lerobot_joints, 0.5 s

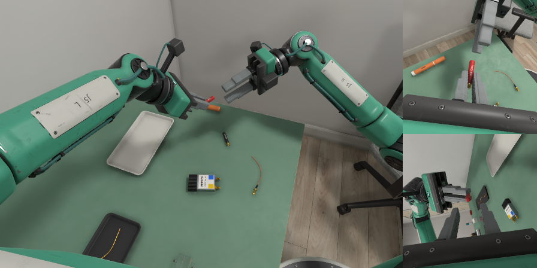R joints 47 -5 -35 78 -91 75 -150, 576 210 949, -26 94 -24, 15 -21 -97, 38. L joints -50 114 39 110 -39 40 -62, 565 282 943, 22 -68 -70, -95 -30 -1, 8. Torso joints 541. Camera 130 360 1392, 60 -10 -79, -22 -97 -4
{"right_j1.pos": 46.8, "right_j2.pos": -5.2, "right_j3.pos": -35.4, "right_j4.pos": 78.4, "right_j5.pos": -90.6, "right_j6.pos": 74.7, "right_j7.pos": -150.1, "right_grip.pos": 34, "left_j1.pos": -50.2, "left_j2.pos": 114.2, "left_j3.pos": 38.9, "left_j4.pos": 109.7, "left_j5.pos": -38.6, "left_j6.pos": 40.3, "left_j7.pos": -62.4, "left_grip.pos": 8, "t1.pos": 540.7}

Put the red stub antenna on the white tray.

{"right_j1.pos": 44.3, "right_j2.pos": 1.3, "right_j3.pos": -32.5, "right_j4.pos": 86.5, "right_j5.pos": -87.1, "right_j6.pos": 78.2, "right_j7.pos": -147.3, "right_grip.pos": 66, "left_j1.pos": -43.7, "left_j2.pos": 110.8, "left_j3.pos": 28.3, "left_j4.pos": 106.6, "left_j5.pos": -48.5, "left_j6.pos": 37.1, "left_j7.pos": -48.1, "left_grip.pos": 0, "t1.pos": 540.1}
